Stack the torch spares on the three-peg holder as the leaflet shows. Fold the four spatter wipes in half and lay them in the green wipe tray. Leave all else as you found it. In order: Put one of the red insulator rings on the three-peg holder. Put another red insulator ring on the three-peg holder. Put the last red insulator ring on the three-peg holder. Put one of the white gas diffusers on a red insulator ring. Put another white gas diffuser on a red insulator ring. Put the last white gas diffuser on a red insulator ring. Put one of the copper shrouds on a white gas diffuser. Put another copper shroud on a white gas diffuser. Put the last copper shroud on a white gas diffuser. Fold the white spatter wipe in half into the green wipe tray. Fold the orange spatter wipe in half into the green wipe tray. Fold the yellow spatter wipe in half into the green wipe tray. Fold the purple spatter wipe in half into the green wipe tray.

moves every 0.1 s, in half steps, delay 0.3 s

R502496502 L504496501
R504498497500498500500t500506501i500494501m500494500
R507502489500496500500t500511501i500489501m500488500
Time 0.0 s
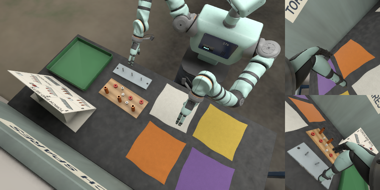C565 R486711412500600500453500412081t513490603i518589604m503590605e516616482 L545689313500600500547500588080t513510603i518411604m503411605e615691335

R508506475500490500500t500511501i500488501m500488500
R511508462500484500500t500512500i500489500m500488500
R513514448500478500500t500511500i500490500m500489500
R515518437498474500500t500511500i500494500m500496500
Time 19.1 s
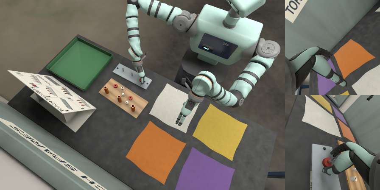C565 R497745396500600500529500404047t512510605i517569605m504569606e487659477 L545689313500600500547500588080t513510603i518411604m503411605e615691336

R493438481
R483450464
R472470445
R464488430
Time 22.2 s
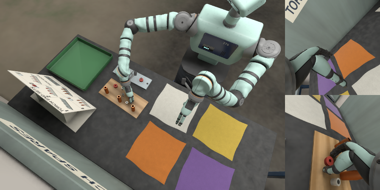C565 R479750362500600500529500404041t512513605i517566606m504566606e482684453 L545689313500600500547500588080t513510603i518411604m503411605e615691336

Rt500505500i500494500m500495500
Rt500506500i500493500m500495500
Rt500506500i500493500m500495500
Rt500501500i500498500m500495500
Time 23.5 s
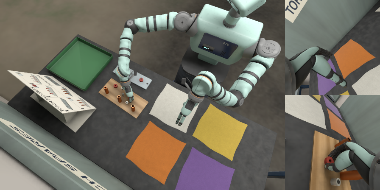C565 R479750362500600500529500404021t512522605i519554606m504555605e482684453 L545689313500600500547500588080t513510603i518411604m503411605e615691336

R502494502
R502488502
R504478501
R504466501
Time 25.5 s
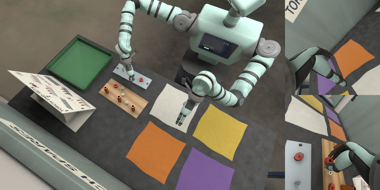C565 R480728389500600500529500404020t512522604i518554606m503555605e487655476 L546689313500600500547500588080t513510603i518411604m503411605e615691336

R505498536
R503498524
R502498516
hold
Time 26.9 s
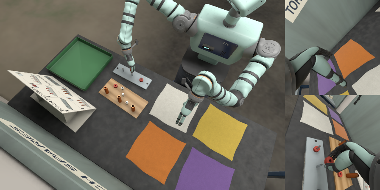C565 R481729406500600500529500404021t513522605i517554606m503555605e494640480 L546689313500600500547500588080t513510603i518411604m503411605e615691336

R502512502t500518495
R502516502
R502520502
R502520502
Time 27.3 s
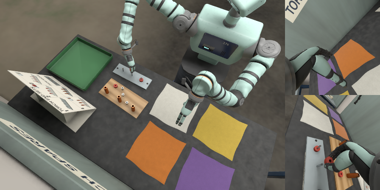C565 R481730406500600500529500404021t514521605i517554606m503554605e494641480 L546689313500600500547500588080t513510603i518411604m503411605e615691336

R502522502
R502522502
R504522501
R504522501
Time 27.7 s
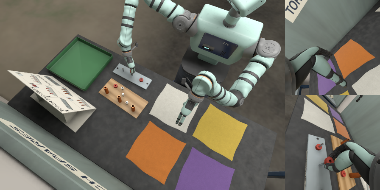C565 R481735406500600500529500404021t513521605i517554606m503554605e492645480 L545689313500600500547500588080t513510603i518411604m503411605e615691336

R502522502
R502520502
R502520502
R502518502
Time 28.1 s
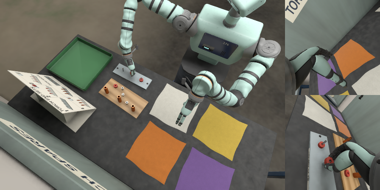C565 R481741406500600500529500404021t513521605i517554606m503554605e490650480 L546689313500600500547500588080t513510603i518411604m503411605e615691336

R502514502
R502508502
hold
R502500502t500518495i500487496
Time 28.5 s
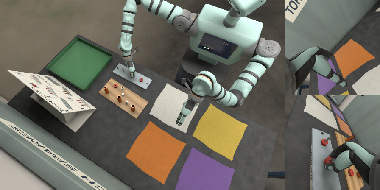C565 R481746406500600500529500404021t513521605i517554606m503554605e489654479 L546689313500600500547500588080t513510603i518411604m503411605e615691336

R502498502
hold
hold
hold
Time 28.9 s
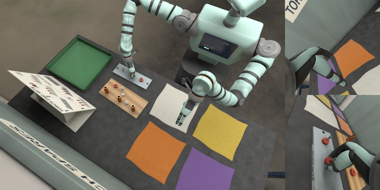C565 R481748406500600500529500404021t512521605i517554606m503554605e488655479 L546689313500600500547500588080t513510603i518411604m503411605e615691336

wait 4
Rt501510498i500492498m501497499
Rt500501500i500499500m500499500
Rt500499500i500501500m500501500
Rt500499500i500502500m500502500
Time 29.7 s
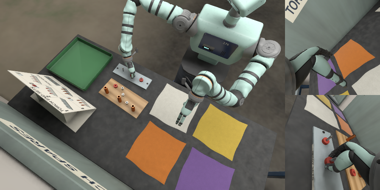C565 R481748406500600500529500404021t511521605i517554606m503555605e488655479 L546689313500600500547500588080t513510603i518411604m503411605e615691336

Rt500498500i500502500m500502500
Rt500498500i500502500m500503500
Rt501493499i500509499m500507499
Rt501490499i500512499m500511499
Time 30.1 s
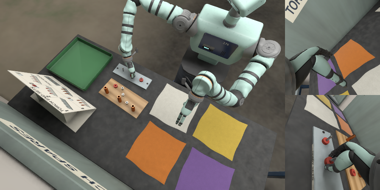C565 R481748406500600500529500404024t511519605i517556606m503556606e488655479 L546689313500600500547500588080t513510603i518411604m503411605e615691336

Rt501492500
Rt501496500m500506500
hold
hold
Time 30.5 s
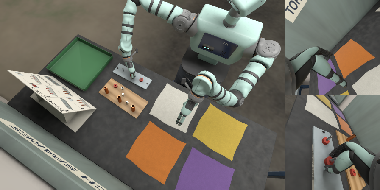C565 R481748406500600500529500404036t512514604i517563606m503563605e488655479 L545689313500600500547500588080t513510603i518411604m503411605e615691336

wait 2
R504488499
R504478499
R502466502
R502454502
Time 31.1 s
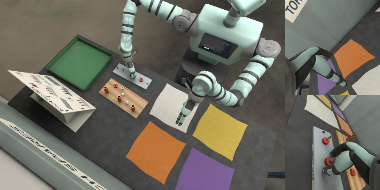C565 R481748406500600500529500404046t513510604i517569605m503569605e488655479 L546689313500600500547500588080t513510603i518411604m503411605e615691336

R502442500
R498432498500502500500
R486436490500506500500
R475450479500512500500
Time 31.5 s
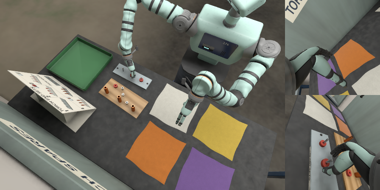C565 R481742406500600500529500404046t513510604i517569605m503569605e490650480 L545689313500600500547500588080t513510603i518411604m503411605e615691336

R457470468500520500500
R443486458500528500500
R437494452500530500500
R436496450498530500500
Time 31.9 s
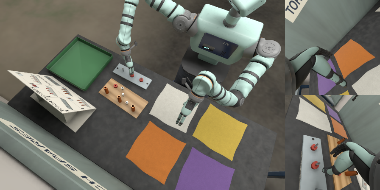C565 R478729403500600500524500403046t513510604i517569605m503569605e493642480 L546689313500600500547500588080t513510603i518411604m503411605e615691336

R439500452498530502500e476558473
R443508456500530502500
R458524464500522502500
R473542478498512502500
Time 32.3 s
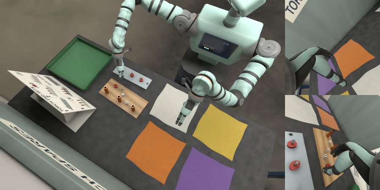C565 R463727393501600500503500400046t513510604i517569605m503569605e488654477 L545689313500600500547500588080t513510603i518411604m503411605e615691336

R486560490498506502500
R498568498
R504558501
R504544501
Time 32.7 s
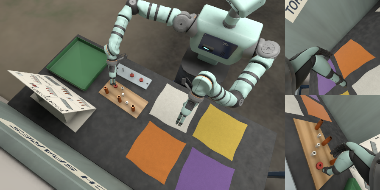C565 R454732386501600500487500401046t513510604i517569605m503569605e484665471 L546689313500600500547500588080t513510603i518411604m503411605e615691336

R502530502
R502520502
hold
R504498499
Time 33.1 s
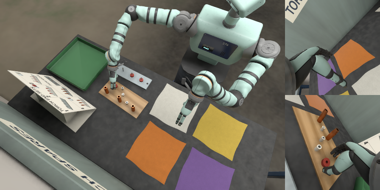C565 R453747385500600500486500401046t513510604i517569605m503569605e483673469 L545689313500600500547500588080t513510603i518411604m503411605e615691336

hold
hold
hold
hold
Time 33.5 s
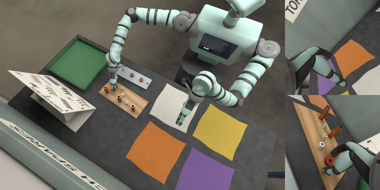C565 R453750385500600500486500401046t513510604i517569605m503569605e483675468 L546689313500600500547500588080t513510603i518411604m503411605e615691336

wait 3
Rt500503500i500498500m500498500
Rt500506500i500495500m500495500
hold
Rt500505500i500495500m500496500
Rt500504500i500495500m500496500
Ri500495500m500496500
Rt500503500i500495500m500496500
Rt500504500i500495500m500496500
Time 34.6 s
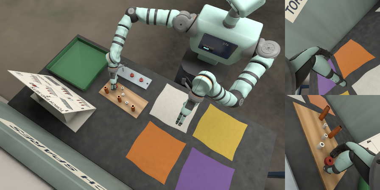C565 R453750385500600500486500401036t513515604i517564605m503564605e483675468 L545689313500600500547500588080t513510603i518411604m503411605e615691336

Ri500495500m500496500
Rt500504500i500495500m500496500
Rt500499500i501500500m500496500
Ri500501500m500496500
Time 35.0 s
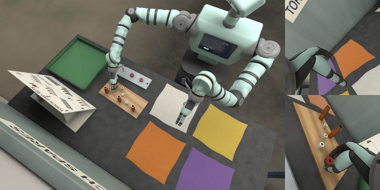C565 R453750385500600500486500401028t513519604i517559605m503559605e483675468 L546689313500600500547500588080t513510603i518411604m503411605e615691336

Rm500496500
Rt500507499i500495499m500500499
Rt501512497i500492498m500500499
Rt500510498i500494498
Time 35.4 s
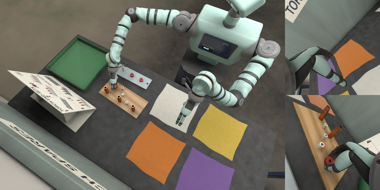C565 R453750385500600500486500401025t513519605i518557605m503556605e483675468 L546689313500600500547500588080t513510603i518411604m503411605e615691336

Rt500509498i500494498m500498499
Rt500510498i499493498m500497499
Rm500496499
hold
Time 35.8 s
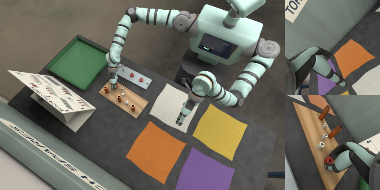C565 R453750385500600500486500401022t513521604i518555605m503556605e483675468 L545689313500600500547500588080t513510603i518411604m503411605e615691336

Ri500492498
hold
R502490502
R502480502
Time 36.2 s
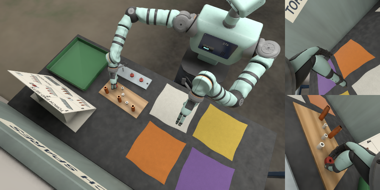C565 R453750385500600500486500401022t512521604i517555605m503555605e483675468 L546689313500600500547500588080t513510603i518411604m503411605e615691336

R504466499
R504454501t502511497
R503442504
R505434503
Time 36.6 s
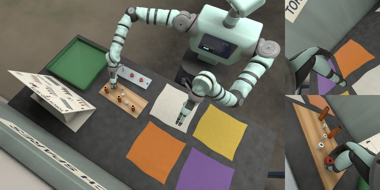C565 R452748385500600500486500401021t512521604i518555605m503555605e483674469 L545689313500600500547500588080t513510603i518411604m503411605e615691336

R508438511
R511448523
R517460536500506500500
R521474548502510500500m501497499
